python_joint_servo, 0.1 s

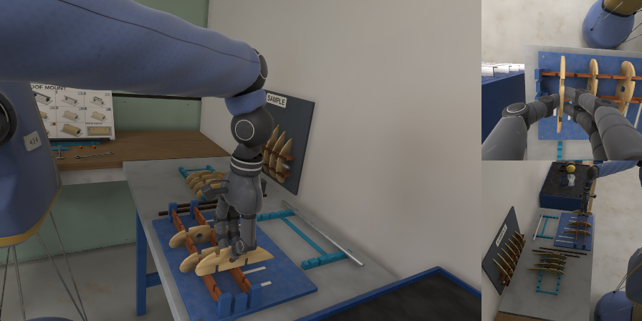R joints 142 62 -134 118 -81 23 39, 620 -453 128, -1 5 -100, -17 98 5, 0, tips 0 -12 176, 15 10 178, -15 10 178. Torso joints 575. Base. Camera 438 -946 497, 32 89 -32, 95 -30 11
arm.servo_j([2.471, 1.081, -2.344, 2.051, -1.414, 0.400, 0.680])
arm.gripper.move(0.000)
arm.move_thumb(0.000, -0.012, 0.176)
arm.move_index(0.015, 0.010, 0.178)
arm.move_middle(-0.015, 0.010, 0.178)
torso.move(0.575)
base.move(0.000, 0.000, 0.000)

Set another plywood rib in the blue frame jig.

arm.servo_j([2.461, 1.091, -2.362, 2.049, -1.407, 0.373, 0.668])
arm.move_thumb(0.000, 0.010, 0.165)
arm.move_index(0.015, -0.008, 0.170)
arm.move_middle(-0.015, -0.007, 0.170)
